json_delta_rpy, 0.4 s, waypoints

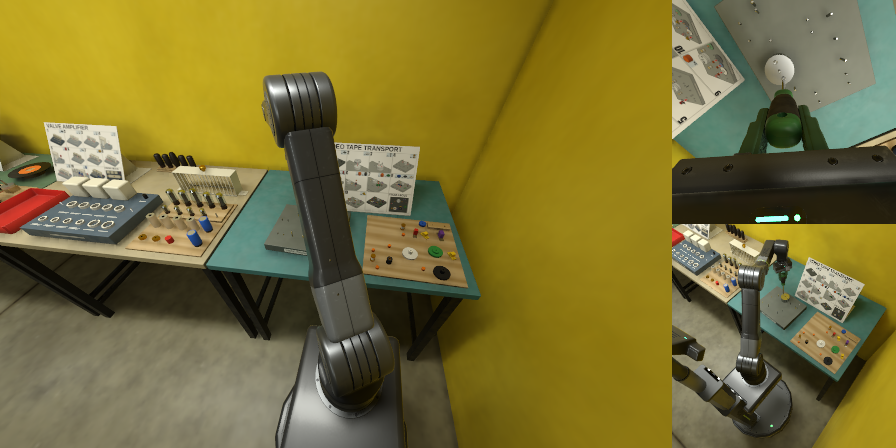R 621 235 1088, 0 0 -100, -90 43 0, 31. Base. Head 8 43. Camera -86 13 1527, 72 10 -69, 14 -99 0

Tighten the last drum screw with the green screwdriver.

{"arm": {"position": {"x": 0.0, "y": 0.2, "z": -0.4}, "rotation": {"roll": 0.0, "pitch": 0.1, "yaw": 49.3}, "grip": 0.20}, "base": {"forward": 0.0, "left": -0.3, "turn_left": -0.1}}
